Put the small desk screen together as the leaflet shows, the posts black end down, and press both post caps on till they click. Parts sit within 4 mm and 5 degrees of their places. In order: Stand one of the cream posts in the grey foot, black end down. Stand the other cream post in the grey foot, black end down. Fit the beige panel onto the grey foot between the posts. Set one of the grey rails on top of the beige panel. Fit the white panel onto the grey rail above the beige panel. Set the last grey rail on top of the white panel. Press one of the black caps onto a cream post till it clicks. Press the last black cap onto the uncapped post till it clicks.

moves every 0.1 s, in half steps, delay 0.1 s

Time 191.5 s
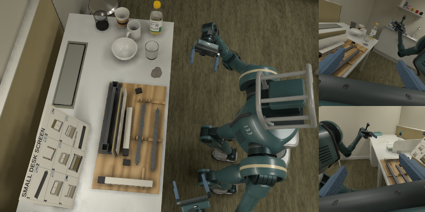C565 R562785428482507402404476516110e615843477 L541801303479507598596483521110e602852260

hold
R500496500 L500496500
R500484500e500484500 L500484500e500484500
R500468500e502468498 L500470500e502468502
R500456500e500458500 L500458500e500458500
R500450500e497452505 L500448500e495454495
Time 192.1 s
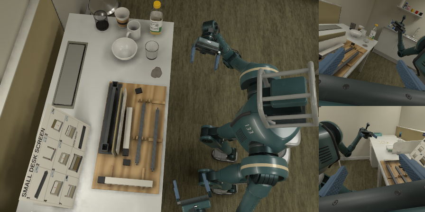C565 R562780428482507402404476516110e615839477 L541796303479507598596483521110e602848260

R500450500e497454505 L500450500e495454495
R500458500e500458500 L500458500e500460500
R500460500e500460500 L500460500e500460502
R500460500e500460500 L500460500e500460500
R500460500e500460500 L500460500e500460500
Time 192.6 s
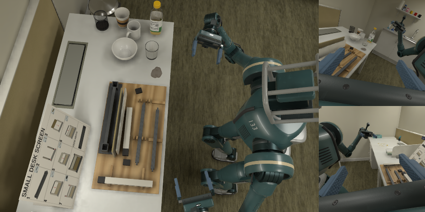C565 R562767428482507402404476516110e615827478 L540783303479507598596483522110e601836259

R500460500e500460500 L500460500e500460500
R500464500e502462498 L500464500e502462502
R500474500e505468493 L500472500e507466507
R500486500e505482493 L500486500e507480507
hold
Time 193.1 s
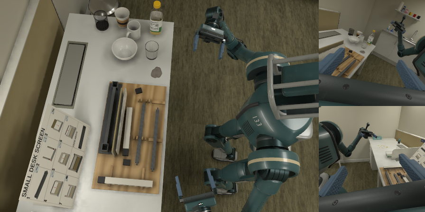C565 R562758428482507402404476516110e615816477 L541774303479507598596483521110e601825259

hold
R500500500
hold
hold
B506499500
B518498501
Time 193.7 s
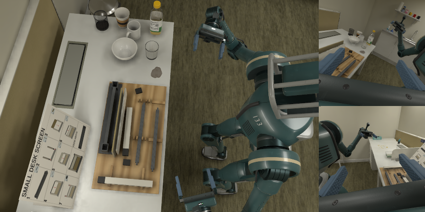C565 R562758428482507402404476516110e615816477 L540774303479507598596483521110e601824260

B532496503
B544494504
B552493505
B557493505
B558493505
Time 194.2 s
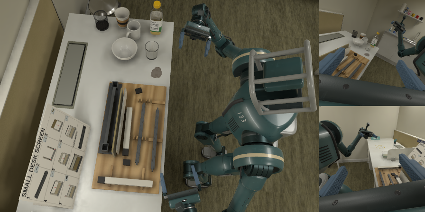C565 R543758432483507402404476515110e596816481 L523774306478507597596483523110e585824264

B554494504
B546494504
B536495503
B523497502
hold
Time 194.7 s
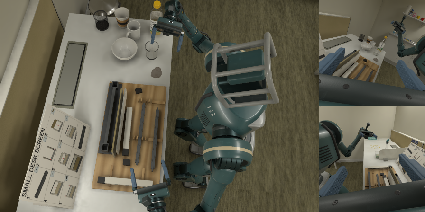C565 R513758437485507401404476513110e564816486 L495774311477507597596483524110e557824269

hold
hold
hold
hold
hold
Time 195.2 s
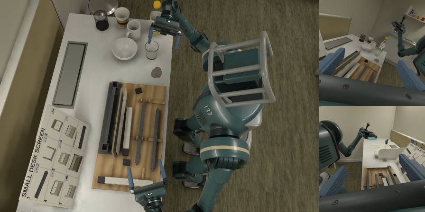C565 R513758437485507401404476513110e565816486 L495774311477507597596483524110e557824269

hold
E502506
E506522
E510535
E510535
hold
